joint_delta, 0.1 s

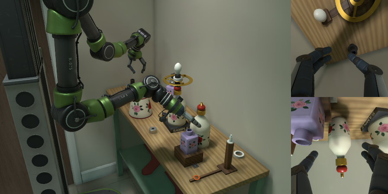R joints -23 -14 110 -50 -68 -58, 518 -133 162, 66 18 -73, -26 97 0, 108, tips 0 -63 146, 12 62 147, -12 62 147. L joints 38 21 76 -31 -109 -66, 453 567 135, 15 0 -99, -92 37 -13, 39, tips 0 28 146, 12 -27 147, -12 -27 147. Torso joints 698. Base. Camera 90 -1108 792, 21 87 -44, 97 -25 -3

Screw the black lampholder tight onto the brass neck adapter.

R499507486498503506501t500500500i500500500m500500500 L554540410508475559501t500500500i500500500m500500500 B500500500
